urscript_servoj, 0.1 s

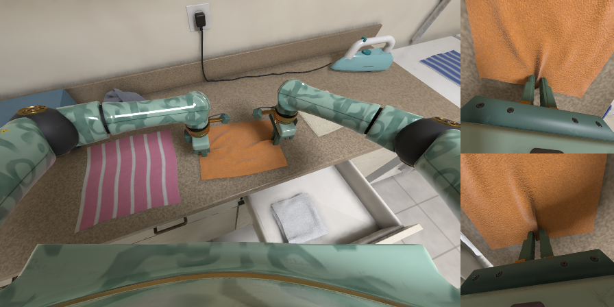R joints 65 28 -81 76 96 -95 -23, 503 -166 916, 0 1 -100, 98 18 0, 11. L joints 69 23 -92 85 96 -92 13, 454 93 916, 1 0 -100, -98 -18 -1, 12. Torso joints 439. Base. Head 0 58. Camera 104 0 1461, 53 0 -85, 0 -100 0
servoj([1.1326, 0.4847, -1.4153, 1.3302, 1.6735, -1.6541, -0.4062]) # right
rq_move(230) # right
servoj([1.2110, 0.3965, -1.6113, 1.4916, 1.6716, -1.6069, 0.2303]) # left
rq_move(228) # left
set_torso([0.439])
set_base([0.000, 0.000, 0.0000])
set_head([-0.0005, 1.0133])

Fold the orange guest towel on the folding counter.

servoj([1.1281, 0.4798, -1.4154, 1.3195, 1.6674, -1.6475, -0.4136]) # right
rq_move(239) # right
servoj([1.2052, 0.4023, -1.6108, 1.4957, 1.6608, -1.5970, 0.2258]) # left
rq_move(239) # left
set_base([0.000, 0.000, -0.0007])
